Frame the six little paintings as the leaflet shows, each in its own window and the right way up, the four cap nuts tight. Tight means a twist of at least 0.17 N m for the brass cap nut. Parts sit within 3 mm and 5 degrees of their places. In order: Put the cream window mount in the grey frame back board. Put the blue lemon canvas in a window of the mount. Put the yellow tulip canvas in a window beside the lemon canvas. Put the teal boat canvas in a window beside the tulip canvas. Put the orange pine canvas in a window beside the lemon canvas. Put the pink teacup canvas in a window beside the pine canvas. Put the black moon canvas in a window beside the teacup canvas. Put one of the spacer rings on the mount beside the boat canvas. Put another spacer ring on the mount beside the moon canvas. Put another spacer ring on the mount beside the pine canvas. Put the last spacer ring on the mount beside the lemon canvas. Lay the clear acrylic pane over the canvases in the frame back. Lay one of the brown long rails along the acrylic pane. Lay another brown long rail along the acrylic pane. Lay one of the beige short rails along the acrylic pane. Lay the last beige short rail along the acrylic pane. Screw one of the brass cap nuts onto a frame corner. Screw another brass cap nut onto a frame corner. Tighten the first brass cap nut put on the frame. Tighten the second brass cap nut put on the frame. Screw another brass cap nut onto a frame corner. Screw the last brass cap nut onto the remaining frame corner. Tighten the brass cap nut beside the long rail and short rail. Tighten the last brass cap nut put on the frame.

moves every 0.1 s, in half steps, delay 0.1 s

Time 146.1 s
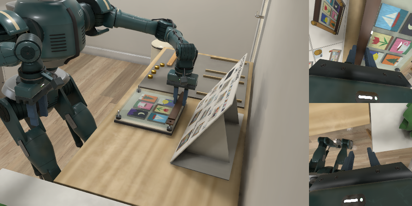C530 R427635447502600502476503403040e354598433 L536664531500600501405500530025e520614603

hold
L500500500
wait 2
L500510500
L502520499
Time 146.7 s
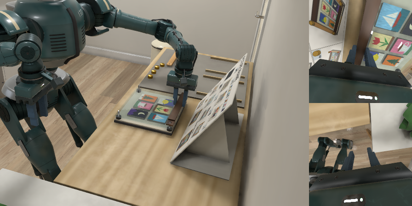C530 R427635447502600502476503403040e354598433 L536665530500600501405500530025e520614603

L502518499
L500510500
hold
hold
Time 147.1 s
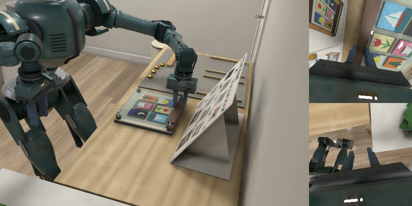C530 R427635447502600502476503403040e354598433 L536668530500600501405500530025e519615603

hold
L500502500500500500515
L500502500500500500506
hold
hold
